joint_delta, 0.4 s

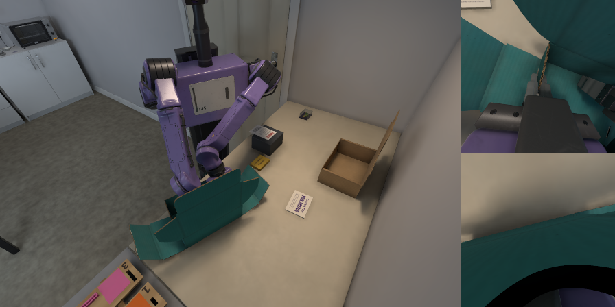R joints 131 -10 -3 96 31 -25 -17, 572 -211 18, 27 3 -96, 12 -99 0, 80. L joints 115 -16 50 82 -67 -74 138, 511 -74 37, 49 21 -84, 38 -93 -1, 7. Torso joints 689. Base. Camera 976 -211 725, -70 22 -68, 35 93 -6

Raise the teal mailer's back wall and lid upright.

R465503497475502509503501 L468512506493474506504493 T499 B500500500
